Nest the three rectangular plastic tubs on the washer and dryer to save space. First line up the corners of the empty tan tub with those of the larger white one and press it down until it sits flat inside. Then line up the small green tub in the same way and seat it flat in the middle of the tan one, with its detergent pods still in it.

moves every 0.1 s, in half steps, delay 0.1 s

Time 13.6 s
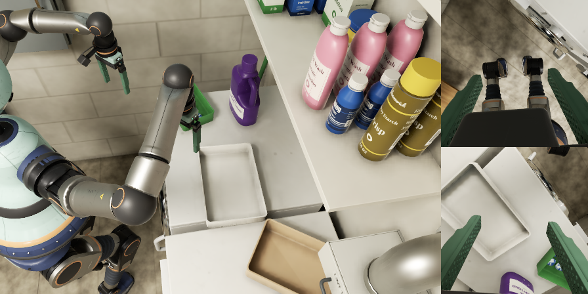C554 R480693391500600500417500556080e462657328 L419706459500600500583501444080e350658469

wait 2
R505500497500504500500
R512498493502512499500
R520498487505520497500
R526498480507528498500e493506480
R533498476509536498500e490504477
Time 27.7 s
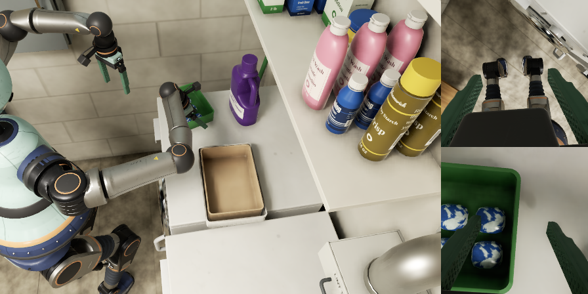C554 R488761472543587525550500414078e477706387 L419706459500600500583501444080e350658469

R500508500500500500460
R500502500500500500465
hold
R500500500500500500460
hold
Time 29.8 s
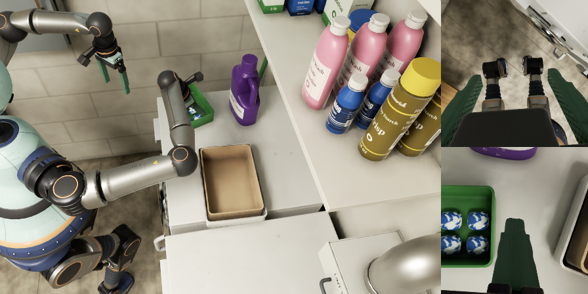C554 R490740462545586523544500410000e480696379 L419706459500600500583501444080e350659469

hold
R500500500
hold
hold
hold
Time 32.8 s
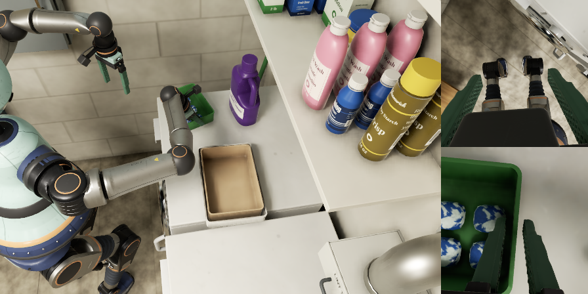C554 R488763472543587526552500414016e477706386 L419706459500600500583501444080e350658469

hold
hold
hold
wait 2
R500482500
R500464500
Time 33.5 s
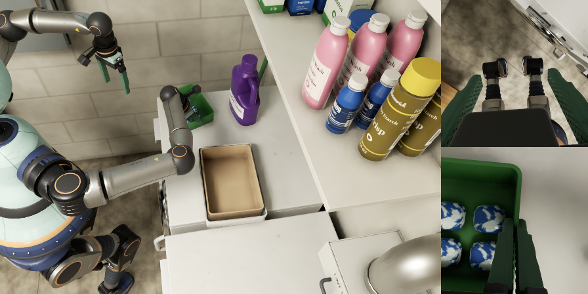C554 R488763472543587526552500414003e477706386 L419706459500600500583501444080e350658469

R500444500502502501500
R500430494501506502500
R503416480501508502500
R510414461502508501500e512460468
R523430436502510501500e519464443
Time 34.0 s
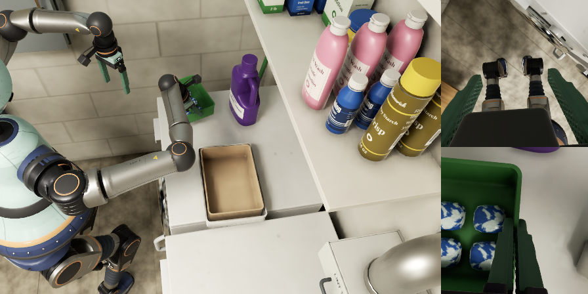C554 R488748470543587524549500413003e478699385 L419706459500600500583501444080e350658469

R532456415502512501500
R536480402499512502500
R537492400499512502500
R538500396500514500500
R536502396502516501500
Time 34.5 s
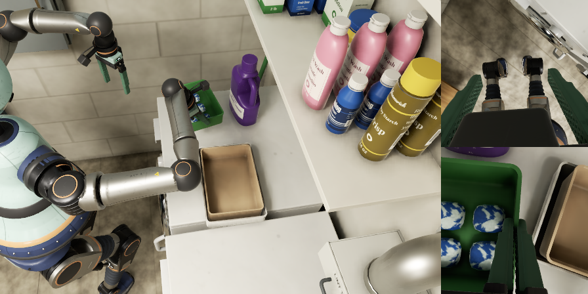C554 R496737447545587520540500408003e483695365 L419706459500600500583501444080e350658469

R535502398502514501500
R538500396500514500500
R538500396499514502500
R535500398499514502500
R537500398502514501500
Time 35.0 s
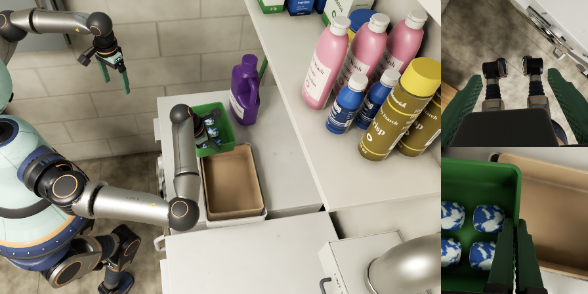C554 R506738418548587514528500404003e482698339 L419706459500600500583501444080e350658469

R537500398502512501500
R537500404500510500500
R536502410500510500500
R531500421
R525498434502504499500
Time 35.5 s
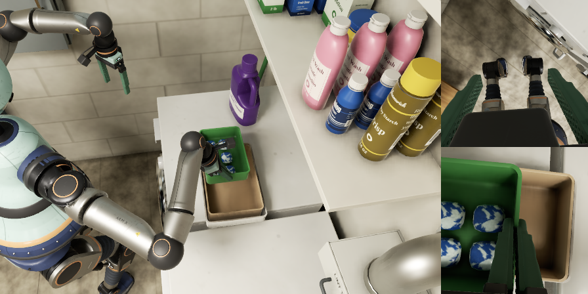C554 R516738391548587508517500401003e473701317 L419706459500600500583501444080e350658469

R520498454502504499500
R514500469
R508500486
R501498496
hold
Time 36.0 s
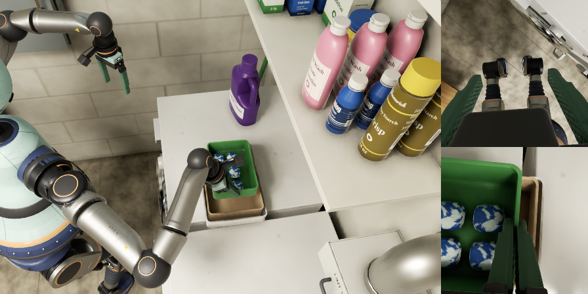C554 R521739379549587507515500401003e467702309 L419706459500600500583501444080e350658469

hold
R500498500
hold
R500504500
R500516500
R502528501
R502534501
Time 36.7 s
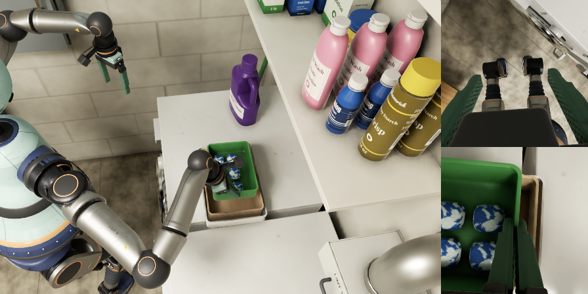C554 R521741379549587507515500401003e467702308 L419706459500600500583501444080e350658469

R500542500
R498550499
R500550500e497508497 Le500498500
R500544500
R500534500
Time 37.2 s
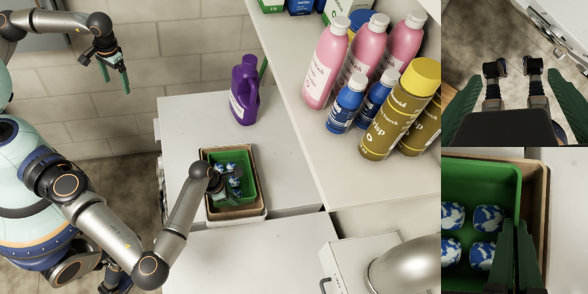C554 R522754379549587507515500401003e466702308 L419706459500600500583501444080e350658469

R499528498
R498520499
R498516499
R498514499
R499510502
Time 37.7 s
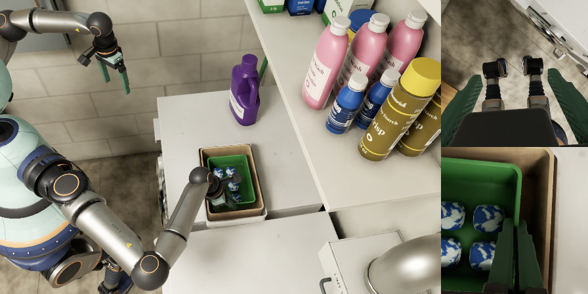C554 R522761379549587507515500401003e466703308 L419706459500600500583501444080e350658469

R498508501
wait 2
R498502499
R500500500499500502518
R500498500
hold
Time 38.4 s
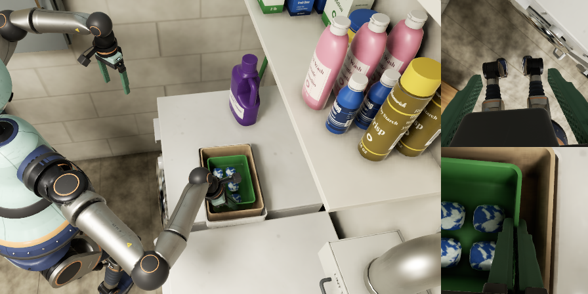C554 R522761379549587507515500401003e466703308 L419706459500600500583501444080e350658469

hold
hold
hold
R500496500
R500484500
R500474500
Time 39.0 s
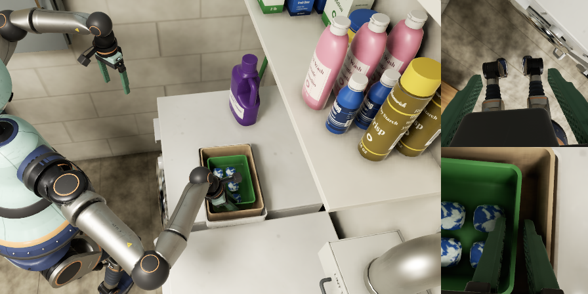C554 R522761379549587507515500401021e466702308 L419706459500600500583501444080e350658469

R500462500
R499448502
R498434501
R496426501500500500540
R488422499500500500540
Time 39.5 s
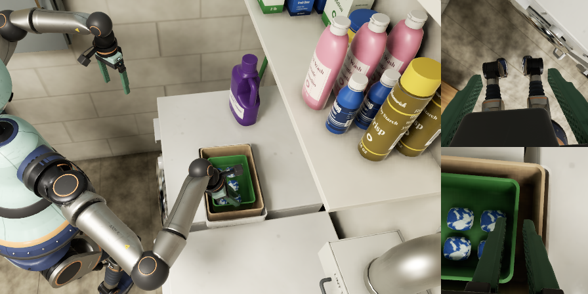C554 R521749379549587507515500401021e466702308 L419706459500600500583501444080e350658469

R478424496500500500540
R470436494500500500540
R469448494500500500538
R473464493
R477476494
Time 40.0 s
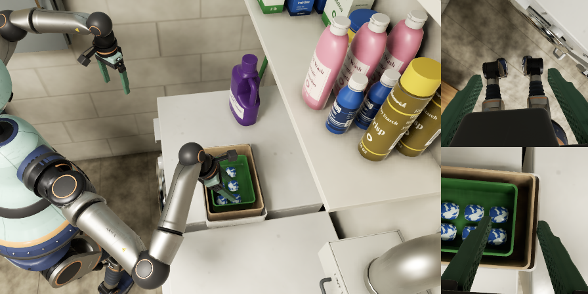C554 R515730378549587508515500401060e466702308 L419706459500600500583501444080e350658469

R486486496
hold
hold
hold
hold
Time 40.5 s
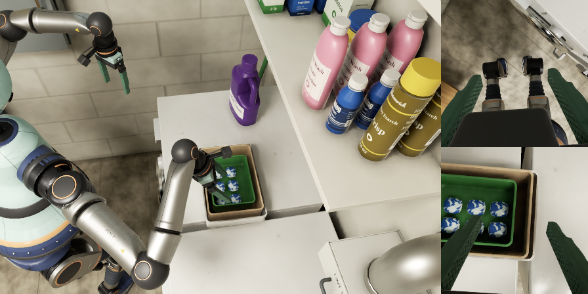C554 R512726377549587507514500401080e466702308 L419706459500600500583501444080e350658469

hold
hold
hold
hold
hold
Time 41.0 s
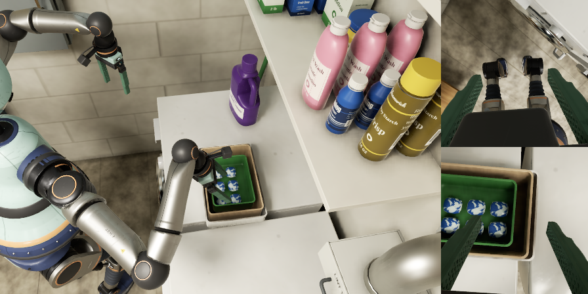C554 R512726377549587507514500401080e466702308 L419706459500600500583501444080e350658469

done
